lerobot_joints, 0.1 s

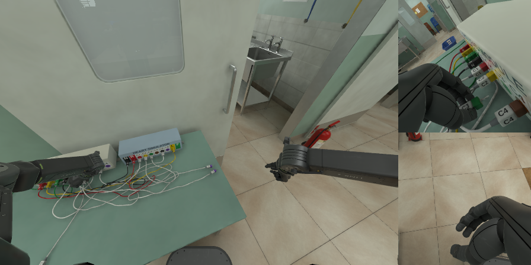R joints 104 70 -132 127 -125 69 4, 432 -308 173, 48 35 -80, -22 -84 -50, 19, tips 13 24 104, 20 55 106, 5 55 105, -8 34 55, -18 33 50. L joints 76 59 -128 71 -126 69 -26, 429 584 45, 10 21 -97, 37 -92 -16, 8, tips 13 -29 104, 20 -49 105, 5 -50 105, -9 -36 47, -18 -35 43. Torso joints 802. Base. Camera 135 1 694, 70 0 -71, 1 -100 0
{"right_j1.pos": 103.5, "right_j2.pos": 69.9, "right_j3.pos": -131.6, "right_j4.pos": 126.9, "right_j5.pos": -125.1, "right_j6.pos": 69.1, "right_j7.pos": 4.0, "right_grip.pos": 23, "right_thumb_x.pos": 12.6, "right_thumb_y.pos": 23.7, "right_thumb_z.pos": 104.3, "right_index_x.pos": 20.2, "right_index_y.pos": 55.1, "right_index_z.pos": 105.7, "right_middle_x.pos": 5.3, "right_middle_y.pos": 54.9, "right_middle_z.pos": 105.4, "right_ring_x.pos": -8.4, "right_ring_y.pos": 34.0, "right_ring_z.pos": 55.3, "right_little_x.pos": -17.7, "right_little_y.pos": 33.1, "right_little_z.pos": 49.6, "left_j1.pos": 75.6, "left_j2.pos": 58.6, "left_j3.pos": -128.0, "left_j4.pos": 71.3, "left_j5.pos": -125.8, "left_j6.pos": 69.5, "left_j7.pos": -26.5, "left_grip.pos": 10, "left_thumb_x.pos": 12.8, "left_thumb_y.pos": -28.7, "left_thumb_z.pos": 104.3, "left_index_x.pos": 19.8, "left_index_y.pos": -48.8, "left_index_z.pos": 105.5, "left_middle_x.pos": 5.4, "left_middle_y.pos": -49.7, "left_middle_z.pos": 104.7, "left_ring_x.pos": -8.8, "left_ring_y.pos": -35.6, "left_ring_z.pos": 47.0, "left_little_x.pos": -18.2, "left_little_y.pos": -35.2, "left_little_z.pos": 42.7, "t1.pos": 802.0, "forward.pos": 0.0, "left.pos": 0.0, "turn_left.pos": 0.0}

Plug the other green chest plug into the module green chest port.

{"right_j1.pos": 103.6, "right_j2.pos": 69.9, "right_j3.pos": -131.7, "right_j4.pos": 126.9, "right_j5.pos": -125.2, "right_j6.pos": 69.1, "right_j7.pos": 4.0, "right_grip.pos": 23, "right_thumb_x.pos": 12.8, "right_thumb_y.pos": 23.7, "right_thumb_z.pos": 104.3, "right_index_x.pos": 20.2, "right_index_y.pos": 55.7, "right_index_z.pos": 105.8, "right_middle_x.pos": 5.6, "right_middle_y.pos": 54.7, "right_middle_z.pos": 105.4, "right_ring_x.pos": -8.5, "right_ring_y.pos": 33.3, "right_ring_z.pos": 55.3, "right_little_x.pos": -18.2, "right_little_y.pos": 33.1, "right_little_z.pos": 49.2, "left_j1.pos": 73.4, "left_j2.pos": 54.0, "left_j3.pos": -126.6, "left_j4.pos": 62.2, "left_j5.pos": -122.5, "left_j6.pos": 67.5, "left_j7.pos": -30.2, "left_grip.pos": 0, "left_thumb_x.pos": 14.7, "left_thumb_y.pos": -45.7, "left_thumb_z.pos": 97.7, "left_index_x.pos": 17.8, "left_index_y.pos": -38.1, "left_index_z.pos": 101.5, "left_middle_x.pos": 5.3, "left_middle_y.pos": -42.9, "left_middle_z.pos": 101.9, "left_ring_x.pos": -8.5, "left_ring_y.pos": -35.3, "left_ring_z.pos": 47.2, "left_little_x.pos": -17.9, "left_little_y.pos": -35.2, "left_little_z.pos": 42.6, "t1.pos": 802.0, "forward.pos": 0.0, "left.pos": 0.2, "turn_left.pos": 0.0}
